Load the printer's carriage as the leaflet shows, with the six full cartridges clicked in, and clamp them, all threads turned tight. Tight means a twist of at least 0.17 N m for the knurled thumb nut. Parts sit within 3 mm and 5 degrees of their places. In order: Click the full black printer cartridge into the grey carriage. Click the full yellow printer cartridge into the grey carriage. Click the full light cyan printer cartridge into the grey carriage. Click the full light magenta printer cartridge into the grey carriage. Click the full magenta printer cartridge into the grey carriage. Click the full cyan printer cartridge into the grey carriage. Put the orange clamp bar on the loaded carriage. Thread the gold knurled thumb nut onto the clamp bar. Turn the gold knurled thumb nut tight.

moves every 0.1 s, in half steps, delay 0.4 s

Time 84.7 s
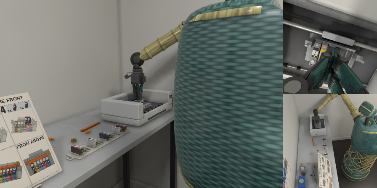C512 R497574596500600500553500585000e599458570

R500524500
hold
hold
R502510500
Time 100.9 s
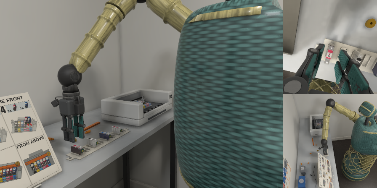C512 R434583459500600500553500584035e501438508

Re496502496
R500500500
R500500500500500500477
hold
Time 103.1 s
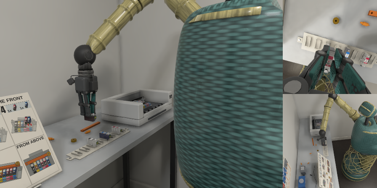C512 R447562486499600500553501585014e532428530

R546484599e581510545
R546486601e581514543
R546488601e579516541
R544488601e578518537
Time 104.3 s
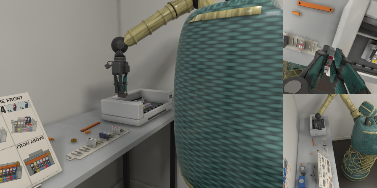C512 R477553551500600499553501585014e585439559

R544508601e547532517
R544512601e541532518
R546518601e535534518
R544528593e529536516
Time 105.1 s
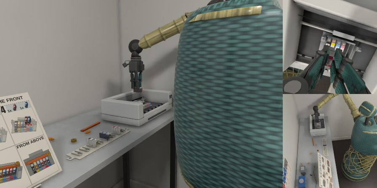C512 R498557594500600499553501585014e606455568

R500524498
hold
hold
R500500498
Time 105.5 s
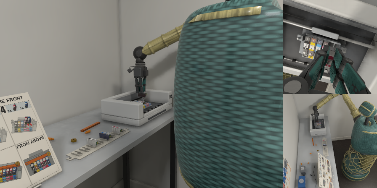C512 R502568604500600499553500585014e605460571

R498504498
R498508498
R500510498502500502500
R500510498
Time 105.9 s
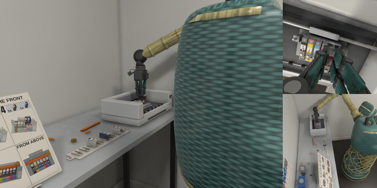C512 R502570603500600500553500585014e605460571

R500510498
R498510500
R498510500
R500510500
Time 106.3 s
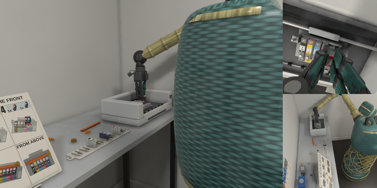C512 R502572603500600500553500585014e605461571

R502510498
R500510498
R498510498
R500512498
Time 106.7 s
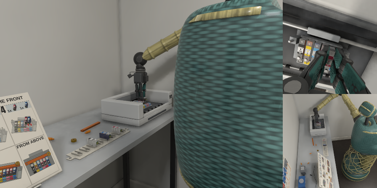C512 R501575603500600500553500585014e604462572

R500512498
hold
hold
R500498498
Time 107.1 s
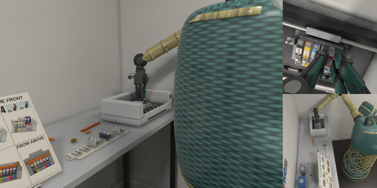C512 R501577603500600501553500585014e603463572

hold
hold
hold
hold
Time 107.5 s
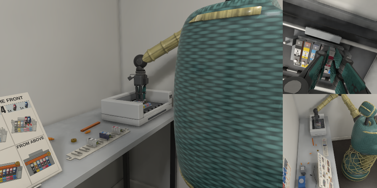C512 R501578603499600501553500585014e603463572

R500500498500500500510
R500500498500500500507
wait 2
R500494500
R500482500
R500478500
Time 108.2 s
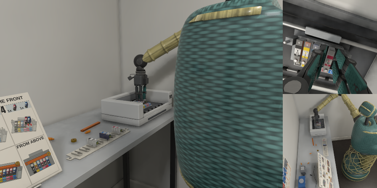C512 R501578603499600500553500585021e603463572

R500484498
hold
hold
R500500500500500500479
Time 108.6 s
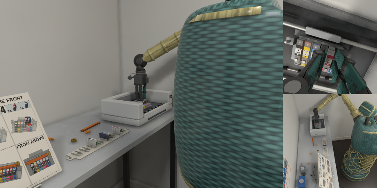C512 R502575604499600500553500585021e604462572

hold
hold
hold
hold
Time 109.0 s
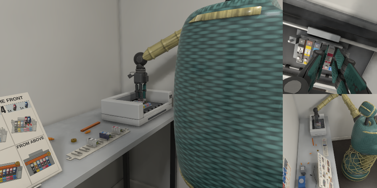C512 R502574603499600500553500585020e605462572

R500506498
R500514498
R498518498
R498518498
R498520498
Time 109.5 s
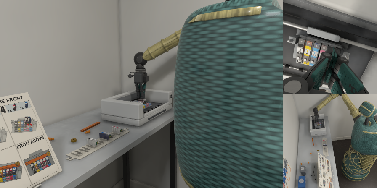C512 R502575604499600500553500585000e605462572

R498524498
R500522500
hold
hold
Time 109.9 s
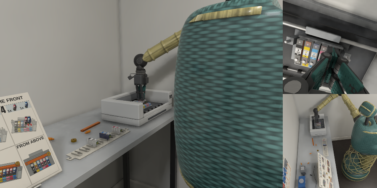C512 R502577603499600501553500585000e603463573

R500492498
R498468496
R493442486e511472485
R488430469500500500508
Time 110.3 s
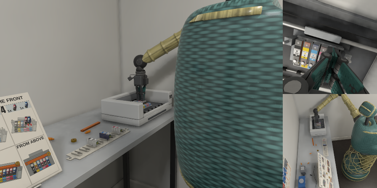C512 R502578603500600500553500585000e603464573

R474440439
R461456414500500498512
R456472403
R456480397500500500506e459460480
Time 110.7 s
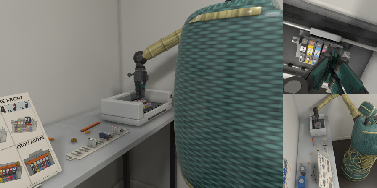C512 R500568601499600500553500585000e605459570

R455484395e455460481
R456488397498500500505e449464481
R456494397e445466479
R455498395498500500506e439468478
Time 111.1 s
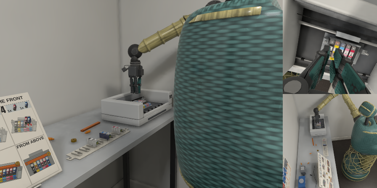C512 R492561581500600501553499585019e599451566

R455500395e435470478
R453502395498500500504e432474476
R454504397e428476472
R454506397e424476471
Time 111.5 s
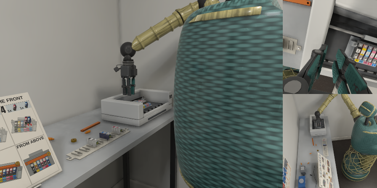C512 R482560559500600501553499585030e587442561

R456510397e422478469
R455514395e418482465
R456518397e415486461
R454524399e411490459
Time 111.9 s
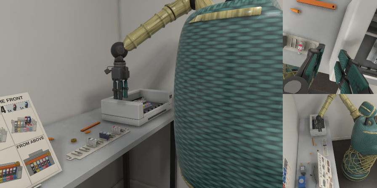C512 R472560536500600501553499585034e571436555

R454532401e407496458
R458540406e409502458
R465554422e411512461
R474564441e420522469
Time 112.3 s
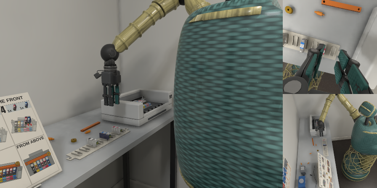C512 R463564514500600501553499585034e552432546

R486560469e443524483
R495548490e464522496
R498526500e484512501
hold
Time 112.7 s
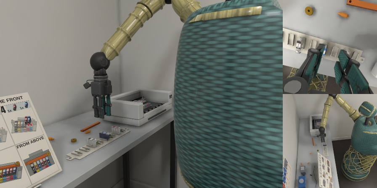C512 R455575497500600501553499584034e532434537

hold
hold
R500520502500500500493
R500538502500500500489
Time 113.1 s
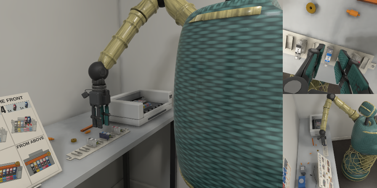C512 R455582496500600500553500585034e527437536

R500544500
R500536500
R502520500
hold
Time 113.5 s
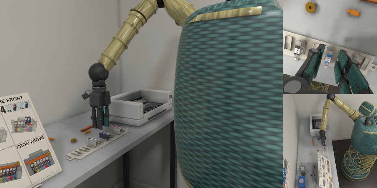C512 R455586496500600500553500585023e525439536

hold
R500500498500500500477
hold
hold
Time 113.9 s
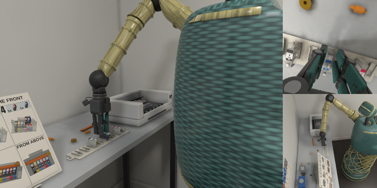C512 R455591496500600500553500585023e522442536

hold
hold
hold
R500476500e514486499
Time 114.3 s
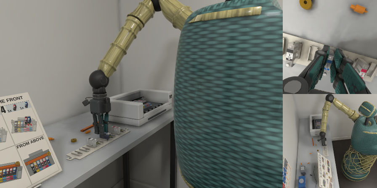C512 R455591496500600500553500585014e522442536

R500450502e530476502
R502424506e551466507
R507408512e567464514
R516408537e584470527
R526420563e594480536
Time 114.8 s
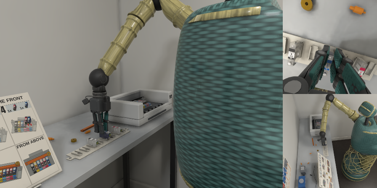C512 R455586496499600500553500585014e525439536

R533436582e599492542
R538448592e595500542
R540458596e593506542
R540468598e587510539
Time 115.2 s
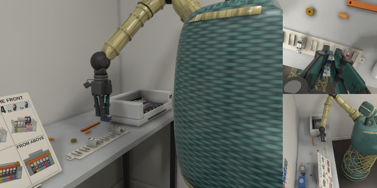C512 R458567504499600500553500585014e543432542

R542474602e584516535
R542480604e580518533
R542482604e578522529
R542486604e574524528
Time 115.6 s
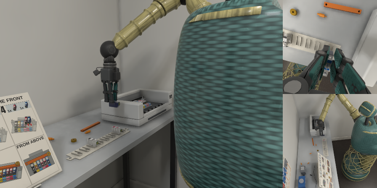C512 R466558524499600500553501585014e564433551

R544490603e570526526
R543494606e564528524
R543498606e559530520
R543498606e553530519
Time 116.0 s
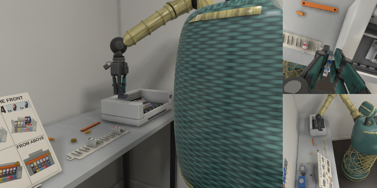C512 R476554546499600499553501585014e581439558

R545502605e551532519
R544506603e545532517
R542512604e539534516
R542514604e533534516
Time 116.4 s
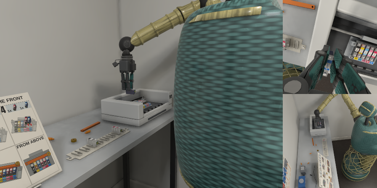C512 R485553569499600499553501585014e595446563

R542522602e527534516
R540530598e519534517
R533546578
R521558553
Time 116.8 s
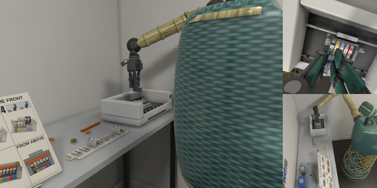C512 R495555591500600499553501585014e604453567

R510556525
R502546508
R500526500
hold
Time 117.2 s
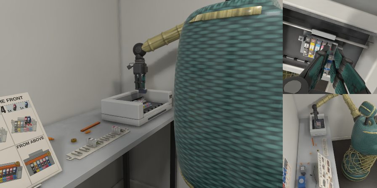C512 R502564608500600499553501585014e607461571

hold
hold
R498500498
R498504498
